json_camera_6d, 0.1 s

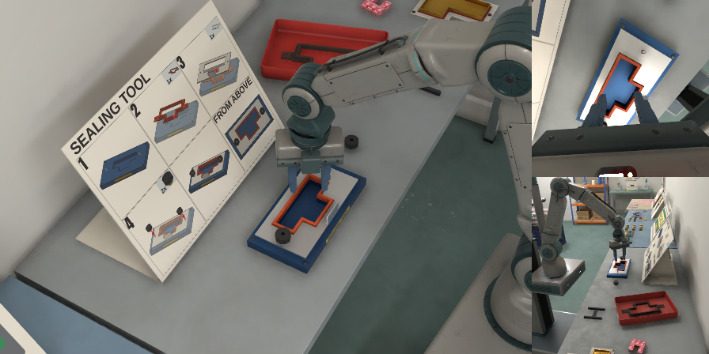R 75 11 1453, 3 65 76, 100 -5 0, 44. Base. Camera 1194, -3 -65 -76
{"arm": {"position": [0.075, 0.011, 1.453], "rotation": [-0.040, -0.760, 0.649, 0.999, -0.050, 0.004], "gripper": 0.044}, "base": [0.000, 0.000, 0.000]}

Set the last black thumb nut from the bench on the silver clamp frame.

{"arm": {"position": [0.100, -0.019, 1.484], "rotation": [-0.467, -0.663, 0.585, 0.884, -0.373, 0.282], "gripper": 0.044}, "base": [0.000, 0.000, 0.000]}
